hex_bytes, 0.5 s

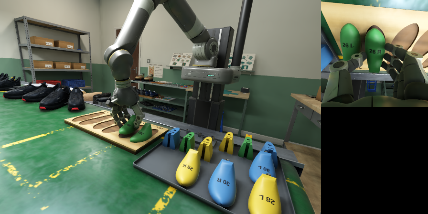R -120 250 639, 13 97 22, -86 -1 51, 46, tips 0 -33 175, 30 35 178, 0 36 178, -30 30 178. Base. Camera 317, 2 26 97, 100 -7 0

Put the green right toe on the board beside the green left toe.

8428018C97EC7EB7D2CB8800800800800800800800800800800800800800800800
